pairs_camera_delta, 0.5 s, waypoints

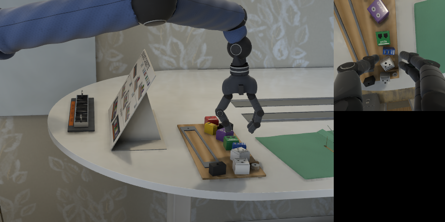R 240 49 1627, 5 94 32, 100 -4 -4, 52, tips 0 -38 177, 15 36 178, -15 36 178. Base. Camera 1728, 2 -95 -32

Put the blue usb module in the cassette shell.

position x=-1 y=+57 z=+22 rotation rx=+0.0 ry=+0.0 rz=+0.1 grip=+1 thumb thumb_x=+0 thumb_y=+0 thumb_z=+0 index index_x=+0 index_y=+0 index_z=+0 middle middle_x=+0 middle_y=+0 middle_z=+0 | base forward=+0 left=+0 turn_left=+0.0
